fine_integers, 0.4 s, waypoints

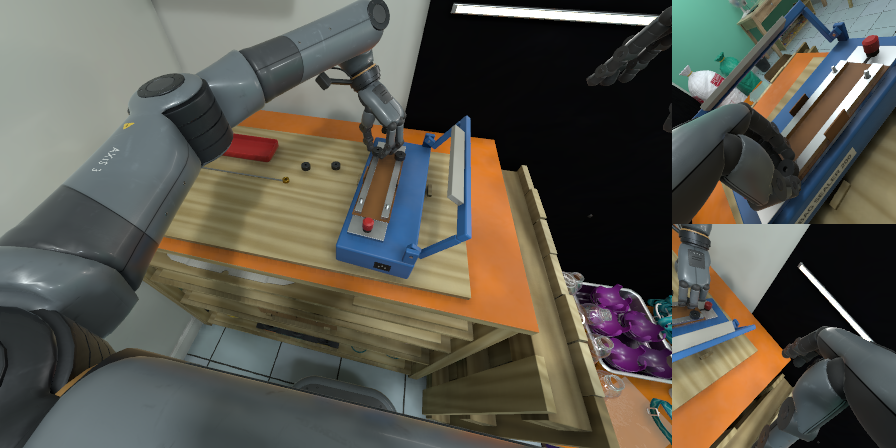R 522 -303 320, 0 0 -100, 97 26 0, 96, tips 17 -13 122, 29 106 123, 6 107 125, -18 107 121. L 635 15 111, 0 0 -100, 42 91 0, 18, tips 17 -28 123, 25 -61 125, 6 -62 124, -13 -40 66. Base. Camera 123 14 482, 59 12 -80, 19 -98 0
52227,-30347,32013,19131,24918,-61,9600,1689,-1277,12192,2906,10601,12348,560,10705,12460,-1798,10686,12106,63500,1483,11052,6778,30644,-16,1785,1702,-2760,12313,2481,-6144,12456,560,-6246,12449,-1312,-4034,6650,0,0,0

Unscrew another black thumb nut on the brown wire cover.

52225,-30308,32025,19131,24915,-67,9600,1682,-1267,12194,2905,10594,12350,560,10697,12462,-1797,10677,12109,63568,1561,11132,5566,30893,-26,143,1789,-4226,11935,2383,-5469,12272,560,-5552,12249,-1315,-4037,6218,5,-1,0
